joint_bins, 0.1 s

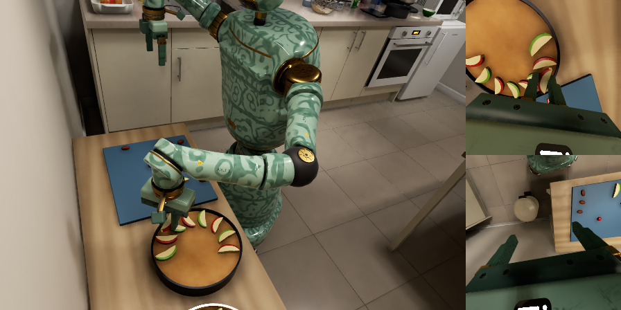R joints 140 43 -101 120 -95 110 -141, 407 -164 271, 0 0 -100, 0 100 0, 110. L joints 86 54 -68 82 120 -119 -71, 571 378 89, -1 0 -100, 68 -74 0, 20. Torso joints 225. Base. Camera 730 792 704, -46 -60 -65, -85 50 14

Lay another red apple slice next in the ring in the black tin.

128 128 128 128 128 128 128 255 127 128 132 114 125 128 110 42 128 128 128 128
